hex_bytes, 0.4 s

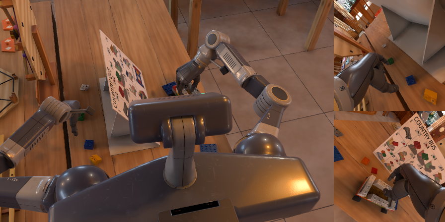R 75 1010 940, -4 100 8, -89 0 -47, 16, tips 15 25 124, 15 69 125, 6 43 75, -10 40 66, -21 39 60. L -329 1018 791, 0 100 0, 3 0 -100, 48, tips 15 -3 124, 15 -90 125, 6 -43 74, -10 -40 66, -21 -39 59. Base. Camera 1129, 0 77 64, 100 0 0

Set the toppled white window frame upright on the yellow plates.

81D7EA8B2800800800E6B7FC83F8008037C28018018007F28008008008008008008008008008008008007DD800800800800800800800800800800800800800800800800800800
